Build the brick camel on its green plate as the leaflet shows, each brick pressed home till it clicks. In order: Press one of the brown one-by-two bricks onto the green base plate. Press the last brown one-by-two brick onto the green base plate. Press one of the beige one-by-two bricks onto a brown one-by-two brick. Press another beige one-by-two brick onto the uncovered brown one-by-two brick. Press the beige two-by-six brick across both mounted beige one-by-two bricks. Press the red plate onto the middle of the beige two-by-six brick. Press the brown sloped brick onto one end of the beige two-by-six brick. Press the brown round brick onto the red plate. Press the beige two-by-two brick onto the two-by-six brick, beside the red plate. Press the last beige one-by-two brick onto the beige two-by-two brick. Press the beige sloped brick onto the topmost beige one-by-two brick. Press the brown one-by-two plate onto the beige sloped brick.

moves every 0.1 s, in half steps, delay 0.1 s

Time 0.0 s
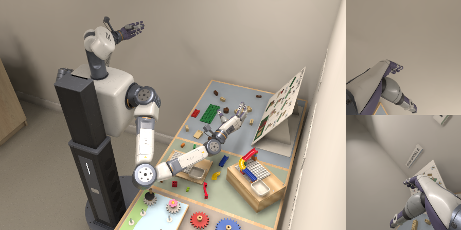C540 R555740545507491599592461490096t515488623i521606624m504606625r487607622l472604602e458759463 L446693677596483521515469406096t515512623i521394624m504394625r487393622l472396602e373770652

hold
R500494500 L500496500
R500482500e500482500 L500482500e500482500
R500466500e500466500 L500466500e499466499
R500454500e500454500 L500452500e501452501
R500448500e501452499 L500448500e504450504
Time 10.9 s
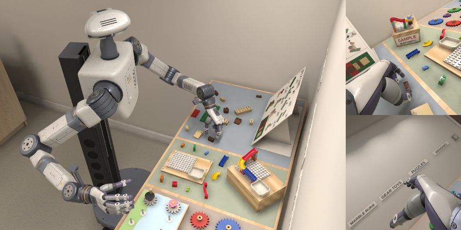C540 R452718416597491521516461409096t515488623i521606624m504606625r487607622l472604602e346737486 L535791553478594476425499566028t515483624i515424625m506457575r491460566l479461560e482760649

L501522501i500504500
L500510500t500497500i500504500
Lt500497500
Lt500497500i500504500
Lt500497500i500504500
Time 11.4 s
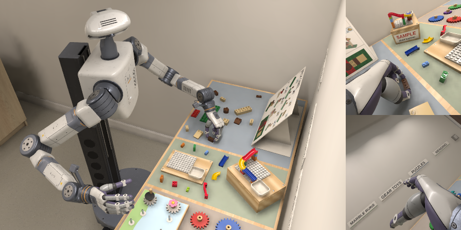C540 R452718416597491521516461409096t515488623i521606624m504606625r487607622l472604602e346737486 L535795553478594476425500566018t515477624i515431625m506457575r491460566l479461560e481761648

Lt500497500
Lt500499500i500501500
Lt501491498i501508498m500500498r499500498l500500498
Lt501484496i502516496m500500497r500500497l500500497
L500490503t501481495i502519494m500500497r500500497
L501468507t501481495i502519494m500500497r500500497l501500497
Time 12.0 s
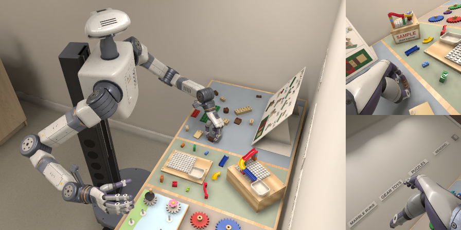C540 R452718416597491521516461409096t515488623i521606624m504606625r487607622l472604602e346737486 L535794553478594476425499566015t515475624i515433625m507456572r490460563l479461557e481761649

L505452524500496500500m500500497r500500497
L509454562500492500500m500500497r500500497l501499498
L514466595500490500500t502480494m500500497r500500497l500500498
L515480610500488500500
L515490613499488501500m500500497r500499497l500500498
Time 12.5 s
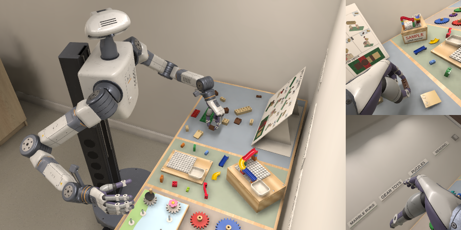C540 R452718416597491521516461409096t515488623i521606624m504606625r487607622l472604602e346737486 L538784571480595474420500560014t515474624i515433625m507456567r491460559l479461554e478754662

L515496613499488501500
L515500613500486500500t501481495i503519494m500500497l500499499
L515504613500486500500
L515506613500488500500m500499498r499499499l500499499
L515510607500488500500
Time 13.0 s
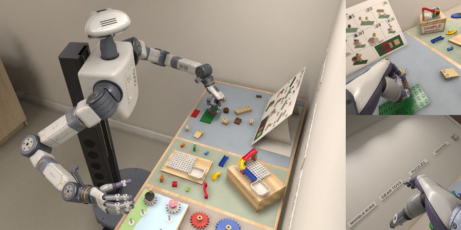C540 R452718416597491521516461409096t515488623i521606624m504606625r487607622l472604602e346737486 L542784601483594471414500551015t515474624i515433625m507456564r490459557l479460552e466743680

L514514595500488500500
L511518578500490500500r500498499l500499499
L508522558500494500500
L506526534500496500500
L503524514
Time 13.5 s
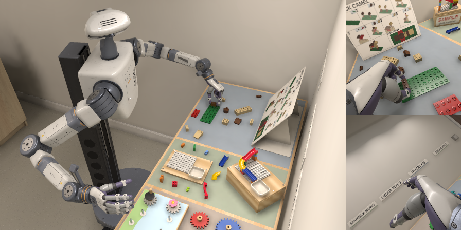C540 R452718416597491521516461409096t515488623i521606624m504606625r487607622l472604602e346737486 L545789619486594470410500544015t515474624i515433625m507455563r490457556l478458551e460737686

L500514503
hold
hold
L499500499501502499500
L500500497501504499500
L500502497501504499500
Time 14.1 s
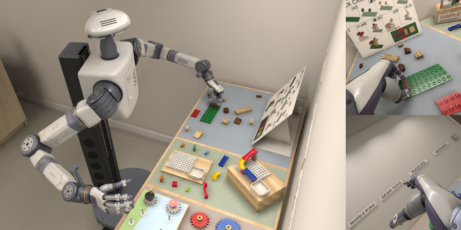C540 R452718416597491521516461409096t515488623i521606624m504606625r487607622l472604602e346737486 L545791620486594470410501544015t515474624i515433625m507455563r490457556l478458551e460738686

hold
L500504500
L499506501
L499510501
L500512500
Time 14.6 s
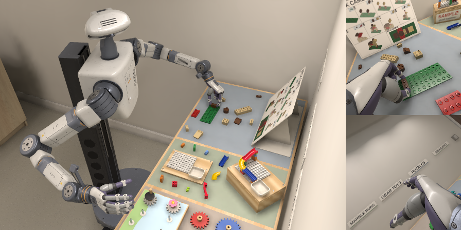C540 R452718416597491521516461409096t515488623i521606624m504606625r487607622l472604602e346737486 L545792619486595471411501546015t515474624i515433625m507455563r490457556l478458551e459739686

L500514500
L500518500
L500516500500500500500
hold
hold
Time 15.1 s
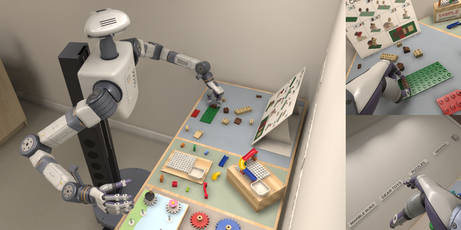C540 R452718416597491521516461409096t515488623i521606624m504606625r487607622l472604602e346737486 L545793619487595471411502546015t515474624i515434625m507455563r490457556l478458551e459739685

hold
L500506500
L500500500t500485496i502514496
L500498500t500495499i501505499
Lt500501500i500499500
Lt500503500i500497500
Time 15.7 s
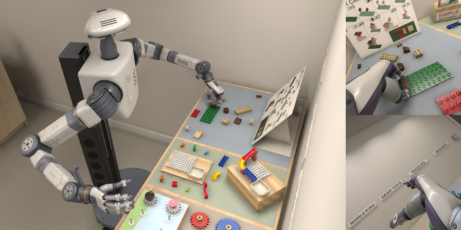C540 R452718416597491521516461409096t515488623i521606624m504606625r487607622l472604602e346737486 L545793619486595471411501546017t515475624i515432625m507455563r490457556l478458551e459739686

Lt500505500i500496500
Lt500505500i500495500m500501505r500502504l500501503
Lt500503500m500502507r500501504
Lm500501507r500502507l501502506
Lm499500506l500501503
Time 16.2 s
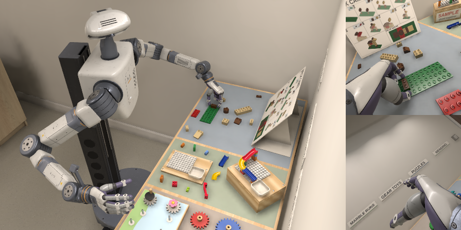C540 R452718416597491521516461409096t515488623i521606624m504606625r487607622l472604602e346737486 L545793620486595471411501546024t515481624i515426625m507457570r490459560l478460554e459739686

L500498500r500500503
L500494500t500502500i500498500m500499503r500500502l500500502
L501472504503504497500i500498500r500500502
L503452511507508496500
L505450527514516491500r500500502l501500502
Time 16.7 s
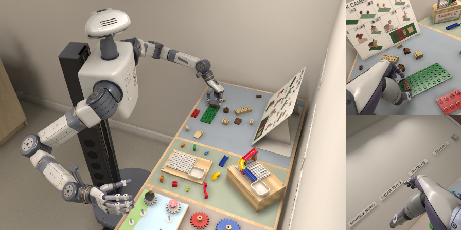C540 R452718416597491521516461409096t515488623i521606624m504606625r487607622l472604602e346737486 L545788621487595473412501548027t515482624i515424625m506456574r490459565l478461558e460736687

L506462537520524488500
L508474544522528486500
L509484545522528486500
L506490545521528484500
L505494544520528483500
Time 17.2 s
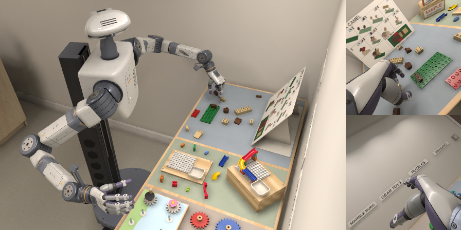C540 R452718416597491521516461409096t515488623i521606624m504606625r487607622l472604602e346737486 L547781632496600494426501568028t515482624i515424625m506456574r490459566l479461559e461729690

L505498544520526480500
L506500545520526480500
L506502545518528479500
L506506545515528479500
L505512547515528479500
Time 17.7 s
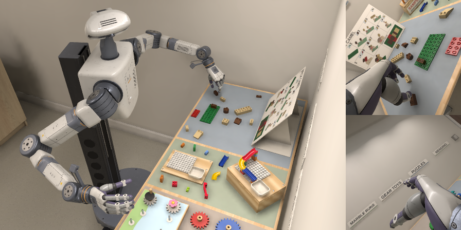C540 R452718416597491521516461409096t515488623i521606624m504606625r487607622l472604602e346737486 L549781645515598510446500584028t515482624i515424625m506456574r490459566l479461559e457723694

L503516545514526477500
L502524535510520482500
L502528521506514489500
L502522510
L501508504501502499500
